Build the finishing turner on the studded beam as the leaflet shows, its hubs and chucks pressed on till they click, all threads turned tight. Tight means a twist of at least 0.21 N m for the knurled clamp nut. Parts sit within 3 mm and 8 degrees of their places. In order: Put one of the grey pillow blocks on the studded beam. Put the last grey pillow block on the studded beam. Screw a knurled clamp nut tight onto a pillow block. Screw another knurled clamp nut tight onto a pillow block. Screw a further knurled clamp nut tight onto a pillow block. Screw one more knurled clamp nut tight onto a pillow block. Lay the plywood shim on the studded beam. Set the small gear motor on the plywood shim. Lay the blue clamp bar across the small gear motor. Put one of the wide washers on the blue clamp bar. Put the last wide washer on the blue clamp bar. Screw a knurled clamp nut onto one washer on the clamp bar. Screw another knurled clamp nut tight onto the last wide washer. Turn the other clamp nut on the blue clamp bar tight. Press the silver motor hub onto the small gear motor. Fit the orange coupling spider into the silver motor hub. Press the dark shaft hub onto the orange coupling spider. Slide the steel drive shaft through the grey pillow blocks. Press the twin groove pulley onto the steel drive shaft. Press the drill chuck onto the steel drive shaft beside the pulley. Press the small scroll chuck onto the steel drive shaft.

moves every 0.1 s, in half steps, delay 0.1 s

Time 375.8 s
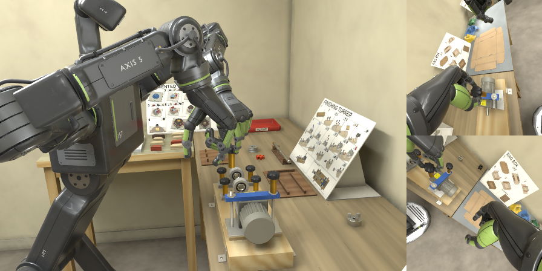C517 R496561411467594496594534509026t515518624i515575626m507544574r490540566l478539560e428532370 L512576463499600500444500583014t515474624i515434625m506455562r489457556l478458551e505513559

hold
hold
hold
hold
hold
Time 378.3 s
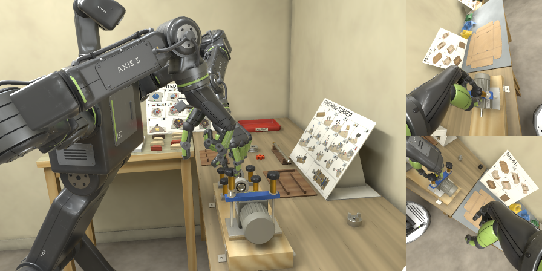C517 R495561410467594496594533509026t515518624i515575626m507544574r490540566l478539560e427532370 L512592462500600502444498583014t515473624i515433625m506455562r489457556l478458551e508519554

L498508501
L499508503
L497506503
L497506503
L499506503
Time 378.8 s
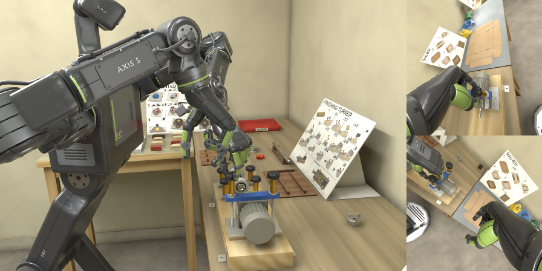C517 R495561410467594496594533509026t515518624i515575626m507544574r490540566l478539560e427532370 L511594462500600502444498583014t515473624i515433625m506455562r489457556l478458551e509521553

hold
hold
hold
L497498509498500501500t500495499i500505499
L494496514496500501500t500499500i500499500
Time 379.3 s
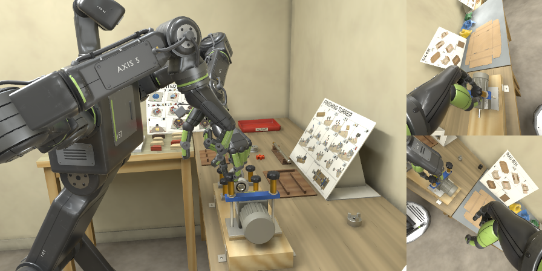C517 R495561410467594496594533509026t515518624i515575626m507544574r490540566l478539560e427532370 L511595462500600502444499583014t515473624i515433625m506455562r489457556l478458551e509521553

L493498517t500503500i500499500
L488498516t500506500i501498499
L478498511t500509500i500496499m500501503r500501502l500501501
L469498508m500502507r501503503l500500503
L464498513m500502507r500502506l500501504
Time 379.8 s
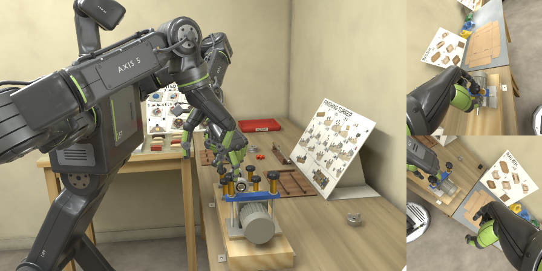C517 R495561410467594496594533509026t515518624i515575626m507544574r490540566l478539560e427532370 L509594464499600500444500583026t515479624i514420625m506456564r490458557l478459552e509521556

L467498523i501506500m500500506r500501504e495492510
L477500534i501509500m500499505r500500503l501502504e495492523
L492500542i500512499m500499504r500500502e496494533
L515500541500498500500i499512499r500500502l501501503
L533498532i499507499r500500502
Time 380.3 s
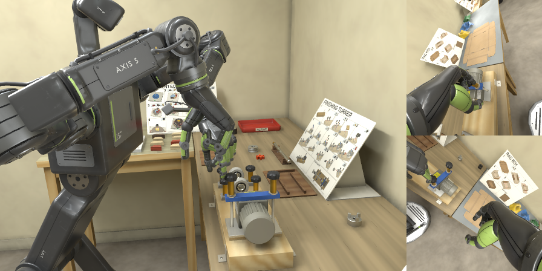C517 R494561410467594497594533509026t515518624i515575626m507544574r490540566l478539560e427532370 L503594470499600500445500583025t515482624i517427625m506456573r490460563l478461558e508519560

L539500511i499501500r500500502
L535500491i499497500r500500502l500500501
L524498476i499493501
L511498467i499490501
L495498464i499489502
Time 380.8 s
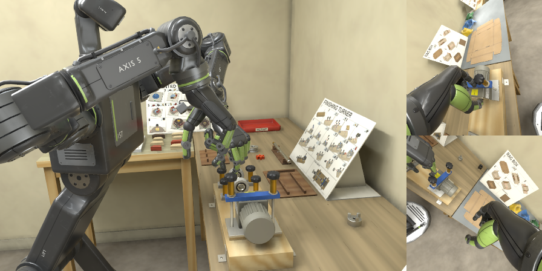C517 R495561410467594496594533509026t515518624i515575626m507544574r490540566l478539560e427532370 L512594470499600500444500583023t515482624i515432624m506456574r490460566l478461560e508521563

L479498467i500490501
L466498477
L460498492e498492482
L464498511i501502500e497490497
L472498525i501504500
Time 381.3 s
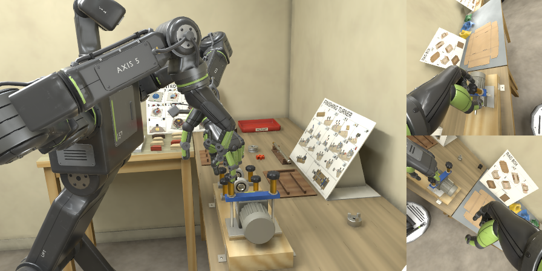C517 R495561409467594497594533509026t515518624i515575626m507544574r490540566l478539560e427532370 L506595464499600500444500583029t515482624i515419625m506456574r490460566l478461560e509520555

L485500534i501505500
L496500541i500508500
L514500539i499509500
L533500532i498508499
L542500512i498502500
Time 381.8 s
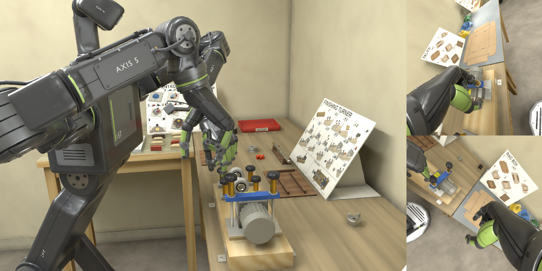C517 R494561410467594497594533509026t515518624i515575626m507544574r490540566l478539560e427532370 L504595472500600499445500583025t515482624i517429625m506456574r490460566l478461560e508520562

L539500492i497498500
L530500476i497494500
L515500466i497491501e502498468
L495498464i499490501
L479498467i499492501
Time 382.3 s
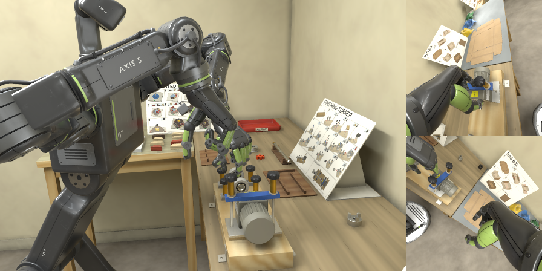C517 R495562410467594496594533509026t515518624i515575626m507544574r490540566l478539560e427532370 L513595468499600500443500583025t515482624i514428625m506456574r490460566l478461560e509521561

L466498477i500496500
L462498493
L466498511i501503500
L472498524i502505500
L482498535i502508500
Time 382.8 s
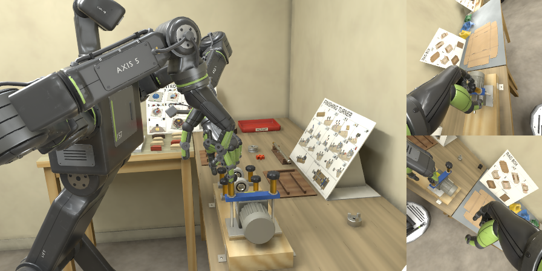C517 R495561409467594497594533509026t515518624i515575626m507544574r490540566l478539560e427532370 L505595465500600500444500583031t515482624i514416626m506456574r490460566l478461560e509520556

L496498541i501510499e495494531
L517500541i499511499e496496533
L533500532i499508499
L542500512i498501500
L539500492i498498500
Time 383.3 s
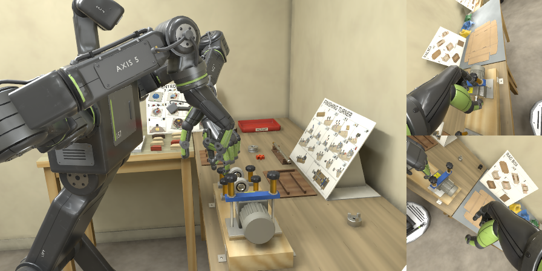C517 R495561410467594496594533509026t515518624i515575626m507544574r490540566l478539560e428532370 L507595473500600499444500583024t515482624i517430625m506456574r490460566l478461560e508520564

L526498475i498496500
L513498467i498492501
L495498464i499491501
L479498467i499491501
L466498477
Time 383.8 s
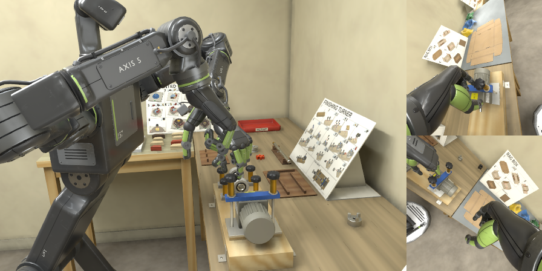C517 R495561410467594496594533509026t515518624i515575626m507544574r490540566l478539560e427532370 L512595466499600500443500582027t515482624i514424625m506456574r490460566l478461560e509521559

L462498493i501500500e497492482
L463498509i502503500
L470498524i502504500
L482498535i501507500
L496500541i500509500
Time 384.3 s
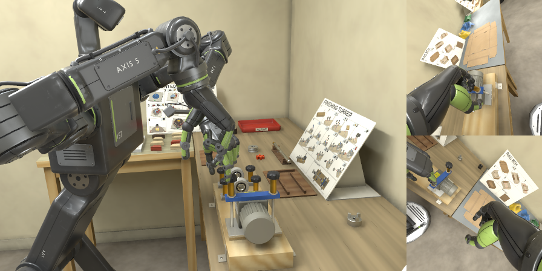C517 R495561409467594497594533509026t515518624i515575626m507544574r490540566l478539560e427532370 L503595466499600500444500583030t515482624i516417626m506456574r490460566l478461560e508519556

L516500539i499510500
L532500534i499509499
L527500521i498502500
Li498498500
Li499496500
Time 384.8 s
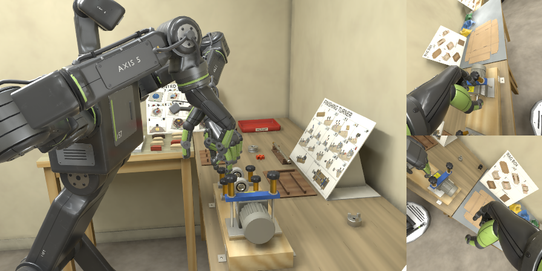C517 R495561410467594496594533509026t515518624i515575626m507544574r490540566l478539560e428532370 L507595474499600499444500583024t515482624i516429625m506456574r490460566l478461560e508520565

hold
L496496501i500495500
L502496499i500494500
L507496496i500494501
L508498493i500493501
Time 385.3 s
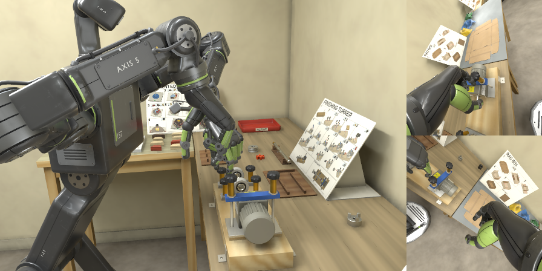C517 R495561410467594496594533509026t515518624i515575626m507544574r490540566l478539560e427532370 L507595473499600500444500583024t515482624i516429625m506456574r490460566l478461560e508520565

L510498493i499491501
L510498491i499489501
L509498489i499487501e499496490
L498498501500500500500i499486501
L492498502i500486501
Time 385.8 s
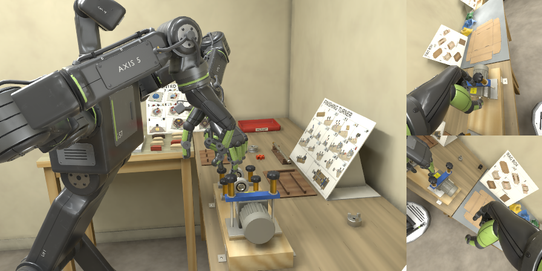C517 R495561410467594496594533509026t515518624i515575626m507544574r490540566l478539560e427532370 L510595472499600500443500582025t515482624i515428625m506456574r490460566l478461560e508520563

Li500490500
hold
Li501493500
hold
Li502496500
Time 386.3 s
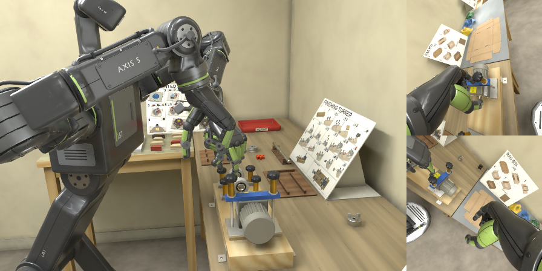C517 R495561410467594496594533509026t515518624i515575626m507544574r490540566l478539560e427532370 L510595473499600500443500582028t515482624i514421625m506456574r490460566l478461560e508520564

hold
Li502497501
L497498499i502497501
L503498501i502498501
L508500493i501499500
L515500481
L512498473i500499500
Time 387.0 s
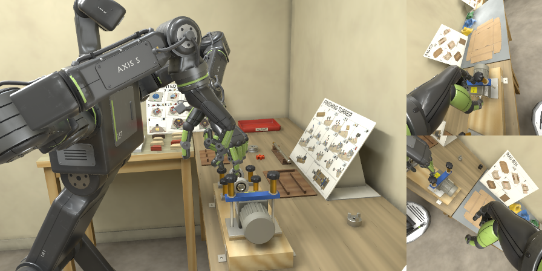C517 R495561410467594496594533509026t515518624i515575626m507544574r490540566l478539560e427532370 L511595472499600500443500582027t515482624i516423626m506456574r490460566l478461560e508520563

L506498467i500499500
L496500466t500498500i500504499
L488500468t500493499i500509498m500500498r500499498l501500498
L489500478t500490499i500511499m500500497r500500497
L493498492t500499500i500500501m500500501r500500501l501500500
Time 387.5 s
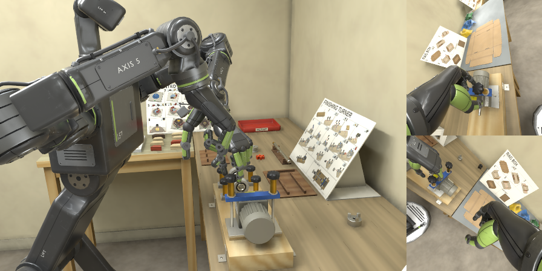C517 R495562409467594497594533509026t515518624i515575626m507544574r490540566l478539560e427532370 L512595463499600500444499583023t515480624i516426625m506456573r490460565l479461559e509521555

Lt500497500i500503500m500500501r500500501l500500501
Lt500505501i500497501m500500502r500500502
Lt500502501i499500500l500500501
L501498502t500497500i500504500
L501498502500502500500
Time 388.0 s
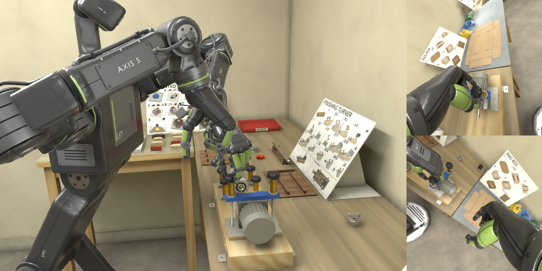C517 R495561410467594496594533509026t515518624i515575626m507544574r490540566l478539560e427532370 L511595462499600500444500583019t515477625i515430625m506456574r490460566l479461560e509522554

L499500503498504501500t500494500i500505500
L499500503498504501500t500499500i500501500
Lt501489497i501510497m500500499r500500498l500500499
L499498503500502500500t502480494i503519494m500500497r500500497l500500497
L499498503500516500500t502475491i504524491r500500497l501500497
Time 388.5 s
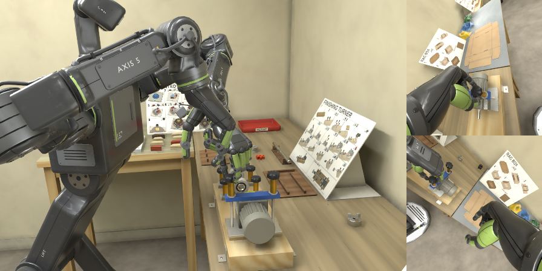C517 R495561410467594496594533509026t515518624i515575626m507544574r490540566l478539560e427532370 L512596462499600499446500584014t516474624i515434625m506456573r490460565l479461559e509522555

L499498503500534500500t502476492m500500497r500500497l501499497
L499498503500546500500t502475492m500500497r500500497l501499497
L499498503500548500500m500500497r500500497
L499498503500550500500i502524491m500500497r500500497l500500498
L497498503500550500500
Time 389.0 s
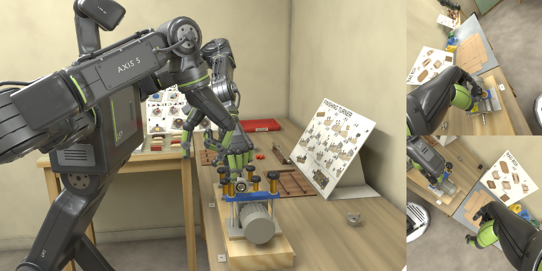C517 R495561410467594496594533509026t515518624i515575626m507544574r490540566l478539560e427532370 L512596462499600500478500598012t516473624i517434625m507456568r490460560l479460554e511526558

L497498503497550499500m500500497r500499497l500500498
L499498503497550499500
L499498504500548500500i504523492m500500497l500499498
L499498503500550500500
L499498503499550498500t501476492m500499498r499499499l500499499e506534479
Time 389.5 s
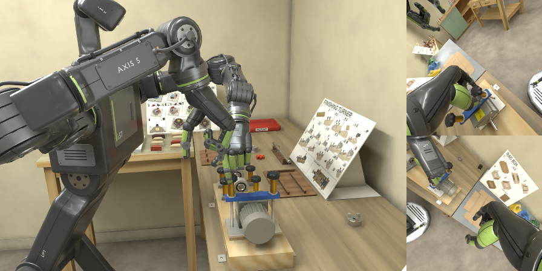C517 R495561410467594496594533509026t515518624i515575626m507544574r490540566l478539560e427532370 L511595462499600500525501597012t516472624i515434625m507456564r490459557l478459552e514539560

L499498503499550498500
L499498503500536500500
L499498503500516500500i504524491r500498499l500499500
hold
hold
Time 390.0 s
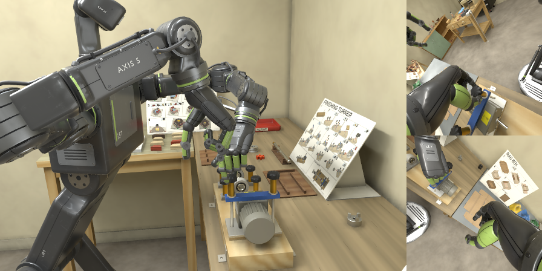C517 R495561410467594497594533509026t515518624i515575626m507544574r490540566l478539560e427532370 L511595462499600500553501585013t516473624i515434625m507455562r490457556l478458551e515546555

Lt500483495i503517495
L499498504499498498500t500495499i501505499r500501500
L499498504499496498500t500501500i500499500
L499498503500496500500t500503500i500497500
L499498503t500506500i500496500m500500501
L499498503500492500500t499507500i500495500m500501505r500501502l501502503
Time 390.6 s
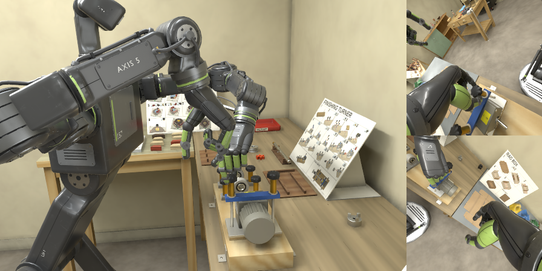C517 R495561410467594496594533509026t515518624i515575626m507544574r490540566l478539560e427532370 L512595462499600500551501586017t516475624i515431625m507455562r490458556l478458551e515545555

L499498503500462500500t499504500i500497500m500502507r500502506l501503504
L497498503500432500500m500501507r500501505l500501503e490436528
L497496503498426501500m500500506l500500502
L497496503498432501500m500499504r500500502l500500502e480414502
L496498501500436500500r500500502
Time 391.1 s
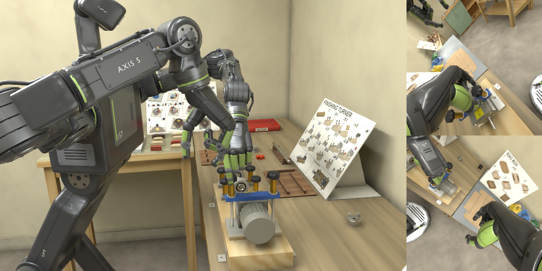C517 R495561410467594496594533509026t515518624i515575626m507544574r490540566l478539560e427532370 L512595462499600500506500600023t515480624i515427625m507457572r490459561l478460555e513534560

L498498501500438500500m500500502r500500502l500500502
L498498501500438500500r500500502e487466479
L499498503500438500500r500500502l501500502e505512488
L499498503498448501500r500500502e512530490
L501496502498472501500
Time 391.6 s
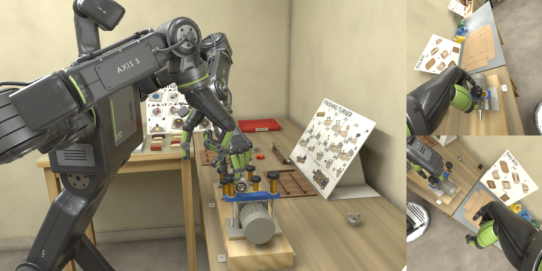C517 R495562410467594496594533509026t515518624i515575626m507544574r490540566l478539560e427532370 L512596462499600500447500585023t515480624i515427625m507457574r490459565l479460558e510523555

Ll500501501
L498498501499498498500
hold
hold
L497498503500502500500t500491500i500505500
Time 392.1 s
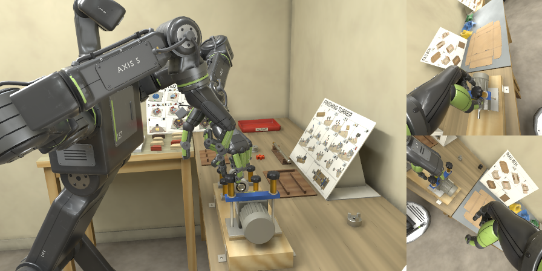C517 R495561410467594496594533509026t515518624i515575626m507544574r490540566l478539560e427532370 L512596462500600499444500583023t515480624i515427625m507457574r490459566l478461559e510523555

L497498503501502502500t500490500
L497498503501502502500t500496500i500505500
L499498503500504500500t500502500i500505500
Lt500496499
L499498503500506500500t501485496i502512496m500500498r500500498l501499498
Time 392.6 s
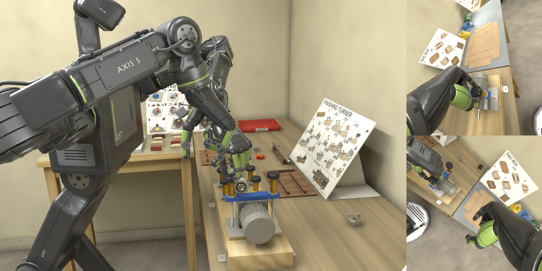C517 R495561410467594496594533509026t515518624i515575626m507544574r490540566l478539560e427532370 L511596462499600500446500584016t515476625i515432626m507457574r490459566l478461559e510523555

L499498503500522500500t502480494i503517494m500500497r500500497
L499498503500540500500t501488497i502510497m500500497l501499497
L499498503498548501500m500500497r500500497
L497498503498548501500t498489498m500500497r500500497l500500498
L497496503499548498500m500500497l500500498
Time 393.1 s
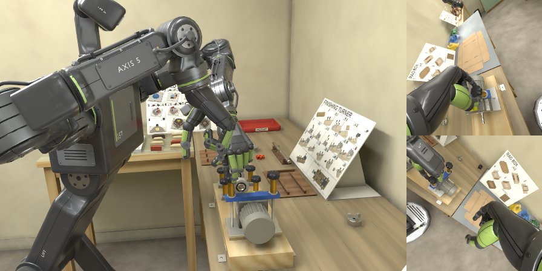C517 R495561410467594496594533509026t515518624i515575626m507544574r490540566l478539560e427532370 L512596462499600500473500596013t517473624i516433625m507457570r490459562l479460556e511526558

L496498501499550498500m500500497r500500497l500500498
L497498503500550500500
L499498503500550500500t498487496i501513496m500500497r500499497l500499498
L499498503500550500500t498484496i502515496m500500497l500499498
L499498503500550500500t498482495i503518495l500499498
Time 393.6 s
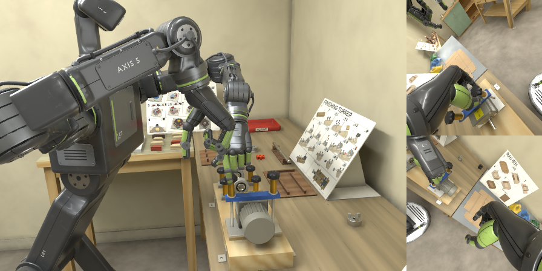C517 R495561410467594496594533509026t515518624i515575626m507544574r490540566l478539560e427532370 L511595462499600500519500598013t517473624i515433625m507457566r490459558l478459553e514538560

L499498503500550500500t498480494i503520494m500499498r500499499
L499498503497546499500t498478492i504523492l500499499e504528474
L499498503497530499500t497477491i504524491r499499499
L497498503500512500500m500499499r499499499
hold
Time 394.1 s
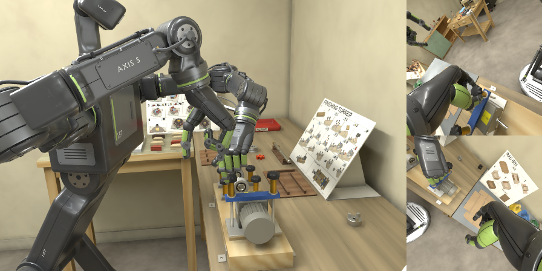C517 R495561410467594497594533509026t515518624i515575626m507544574r490540566l478539560e427532370 L512595462499600499553501585012t519472624i515434625m507456563r490458556l478458551e515546555

hold
L497498503500522500500
L497498503500540500500t495477492
L496498501500530500500
L496498501500512500500
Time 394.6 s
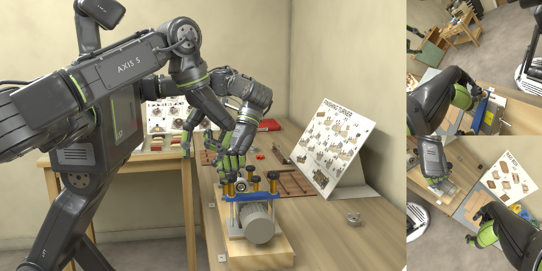C517 R495561410467594496594533509026t515518624i515575626m507544574r490540566l478539560e427532370 L512595462499600499568501574013t519472624i515434625m507455562r490457556l478458551e515549551

hold
hold
L497498503501520497500t494477492
L497498503502536499500
L499498503500526500500
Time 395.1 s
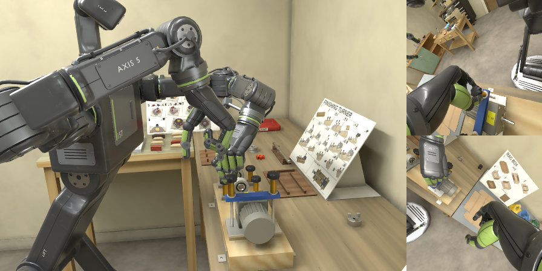C517 R495561410467594496594533509026t515518624i515575626m507544574r490540566l478539560e427532370 L512595462499600500575501566013t519472624i515434625m507455562r490457556l478458551e515550549

Re503500501 Le499496490
L497498503t493476492
hold
Lt495482494i504518494
L499498503500500500500t498494499i501506499
L499496503500498500500t500501500i500499500
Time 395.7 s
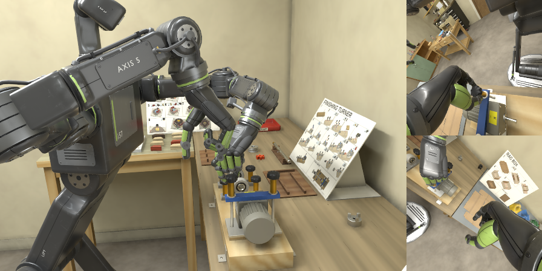C517 R495561410467594496594533509026t515518624i515575626m507544574r490540566l478539560e427532370 L511595462499600500579501561013t518472624i515434625m507455562r490457556l478458551e515550546

Lt500503500i500497500
L499498504500498500500t500504500i500495500
L499498504500496500500t498506500i500494500m500501505r500500503l501502503
L499498503500490500500t497504500i500497500m500502507r500501504l500501503
L499498503499458498500m500502507r500502507l501502505
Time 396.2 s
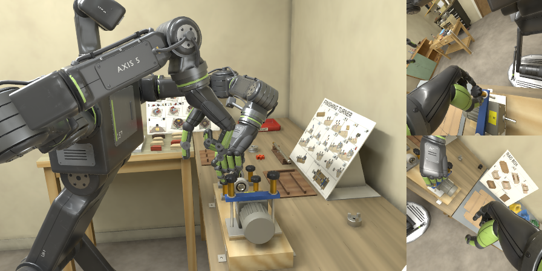C517 R495561410467594496594533509026t515518624i515575626m507544574r490540566l478539560e427532370 L512595462499600500578501563021t518478624i515428625m507455564r490457557l478459552e515549547

L499498503499424498500m499500506l500501503e500472561
L497498503500412500500t499500500m499500505r500499503
L497496503498412501500r500500502l500500502e490428541
L496496501498422501500r500500502
L498496501498432501500e480416502
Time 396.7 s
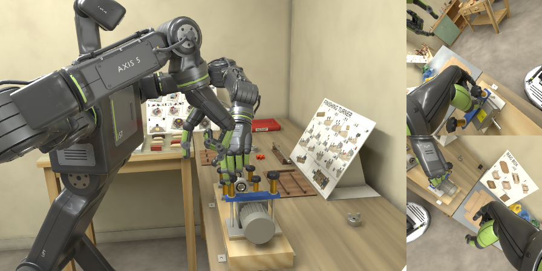C517 R495561410467594496594533509026t515518624i515575626m507544574r490540566l478539560e427532370 L512595462499600500525500597023t515480624i515427625m506457573r490459564l478460557e514539559

L498498501500436500500r500501501l501500501
L499498503500436500500r500501501l501500501e478434477
L497498503500436500500e493476483
L497498503498436501500l500500501e507514487
L500498500497452499500e511528488
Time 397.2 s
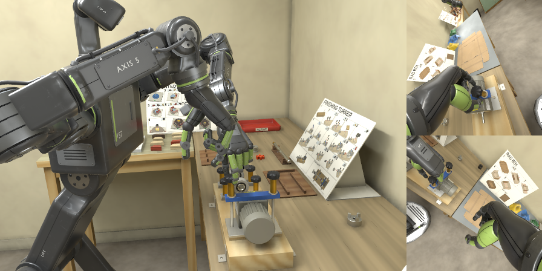C517 R495561410467594497594533509026t515518624i515575626m507544574r490540566l478539560e427532370 L511596462499600501464499593023t515480624i515427625m506457574r490460566l479460559e509522557

L500498500499476498500
hold
hold
L499496503500500500500
hold
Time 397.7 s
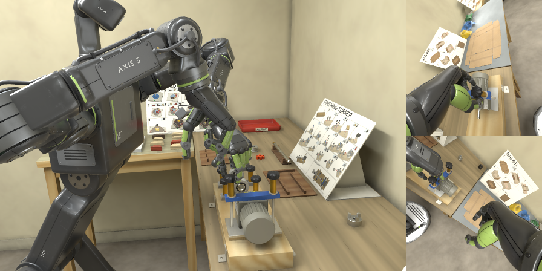C517 R495561410467594496594533509026t515518624i515575626m507544574r490540566l478539560e427532370 L512596462500600500444500583023t515480624i515427625m506457574r490460566l478461559e511525555

hold
L499498503500502500500t500495500i500509500
hold
L499498503501504502500t500495500i500504500
Lt500496500
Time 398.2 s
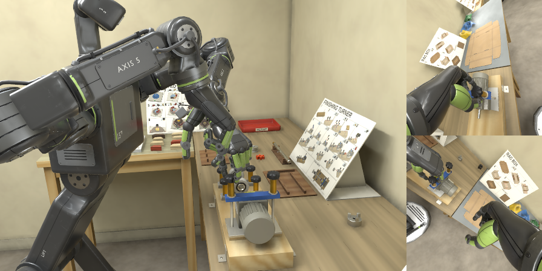C517 R495561410467594496594533509026t515518624i515575626m507544574r490540566l478539560e427532370 L512595462500600500445500583016t515476624i515432625m506457574r490460566l478461559e511525555

L497498503500504500500t500492498i501509498m500499499r500500499l501500499
L497498503497506499500t501484495i503519494m500500497r500500497l501500498
L499498503498522501500t502476492i504527490l501500497
L497498503500540500500m500500497r500500497
L497498503500548500500t500477493m500500497r500500497l500500498
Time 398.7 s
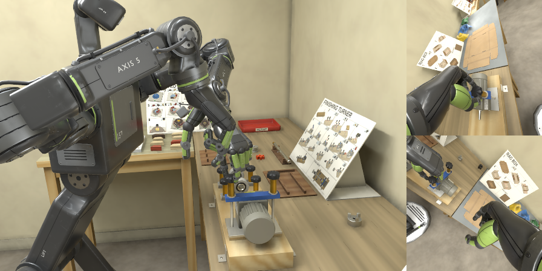C517 R495561410467594496594533509026t515518624i515575626m507544574r490540566l478539560e427532370 L512595462499600500456499590013t518473624i515434625m506457571r490460563l479460557e511527558

L495498504500548500500t497477493m500500497r500500497l500500498
L494498502498536501500m500500497r500500497l500499498
L494498502498524501500
L499498504500518500500t494478492m500500497r500499497l500499498
L499498504500516500500
